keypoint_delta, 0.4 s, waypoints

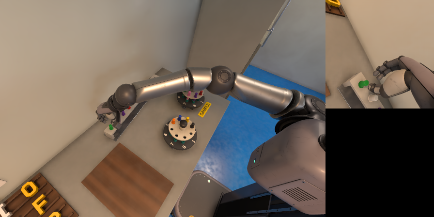R -181 520 325, 0 100 0, -96 0 26, 17, tips 12 24 105, 20 54 105, 5 54 106, -8 34 55. Base. Camera 630, 6 79 61, 100 -8 0

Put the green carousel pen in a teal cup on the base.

R499501499495501502504501499t500500500i500500500m500499500r500500500 B500500500
